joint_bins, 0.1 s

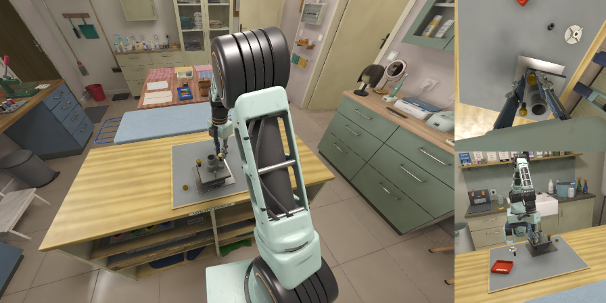R joints -17 31 -13 96 9 54 51, 540 69 118, 0 1 -100, -77 -64 0, 29. Torso joints 368. Base. Camera 0 122 649, 71 -11 -69, -16 -99 0

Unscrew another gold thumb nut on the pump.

129 127 128 130 128 127 127 53 128 128 128 128
